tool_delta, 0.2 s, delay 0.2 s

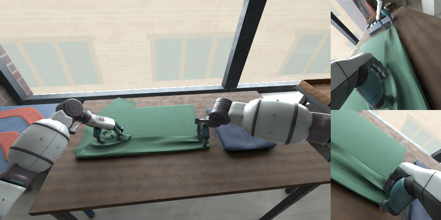R 195 640 515, 2 97 -26, -9 26 96, 34, tips 21 31 153, 30 85 155, 6 85 154. L -292 646 530, 0 100 1, -94 0 -35, 60, tips 21 -18 153, 30 -98 155, 6 -99 155. Base. Head -5 40. Camera 1475, 0 64 77, 100 0 0

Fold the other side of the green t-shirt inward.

R500513499500500500500t500500500i500500500m500501500 L480489501500500500500t500500500i500500500m500500500 B500500500
